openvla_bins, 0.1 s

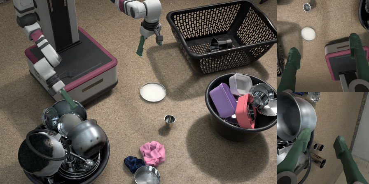R -289 60 1609, 59 79 15, 28 -3 -96, 50. L 49 -197 1609, -3 66 75, -77 46 -44, 100. Camera 1662, 3 -66 -75

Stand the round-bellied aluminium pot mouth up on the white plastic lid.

128 133 133 128 128 128 127 128 133 134 128 128 128 255
